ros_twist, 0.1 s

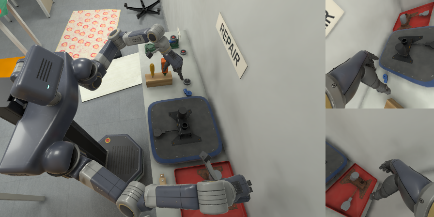R 677 -317 360, 0 1 -100, 98 21 0, 88, tips 15 -5 124, 20 98 126, 4 98 125, -13 99 122, -28 99 105. L 523 260 292, 0 -1 -100, -83 56 0, 71, tips 15 13 123, 15 -104 124, 6 -43 74, -10 -40 66, -21 -39 60. Base. Camera 460 -374 1039, 0 49 -87, 100 -3 -2

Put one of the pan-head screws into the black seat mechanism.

right_twist: {linear: {x: 0.000, y: 0.000, z: 0.000}, angular: {x: 0.00, y: 0.00, z: 0.00}}
right_gripper: {position: 0.088}
right_thumb: {thumb_x: 0.000, thumb_y: 0.000, thumb_z: 0.000}
right_index: {index_x: 0.000, index_y: 0.000, index_z: 0.000}
right_middle: {middle_x: 0.000, middle_y: 0.000, middle_z: 0.000}
right_ring: {ring_x: 0.000, ring_y: 0.000, ring_z: 0.000}
right_little: {little_x: 0.000, little_y: 0.000, little_z: 0.000}
left_twist: {linear: {x: -0.006, y: -0.044, z: 0.033}, angular: {x: 0.00, y: 0.00, z: 0.00}}
left_gripper: {position: 0.063}
left_thumb: {thumb_x: -0.001, thumb_y: -0.104, thumb_z: 0.006}
left_index: {index_x: -0.001, index_y: 0.077, index_z: 0.010}
left_middle: {middle_x: 0.000, middle_y: 0.000, middle_z: 0.000}
left_ring: {ring_x: 0.000, ring_y: 0.000, ring_z: 0.000}
left_little: {little_x: 0.000, little_y: 0.000, little_z: 0.000}
cmd_vel: {linear: {x: 0.000, y: 0.000}, angular: {z: 0.00}}
